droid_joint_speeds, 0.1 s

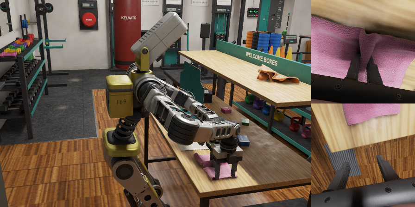R joints 59 89 -77 121 -100 75 -57, 316 -383 83, 0 0 -100, 100 0 0, 59. L joints 63 -23 -88 56 62 -86 80, 356 -189 19, 0 0 -100, 0 100 0, 16. Torso joints 385. Base. Camera -219 -1322 750, 23 92 -33, 97 -24 2

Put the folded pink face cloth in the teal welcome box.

[0.00, 0.00, 0.00, 0.00, 0.00, 0.00, 0.00, 0.46, 0.00, 0.02, 0.00, 0.03, -0.01, 0.01, 0.02, 0.87, 0.000, 0.000, 0.000, 0.00]
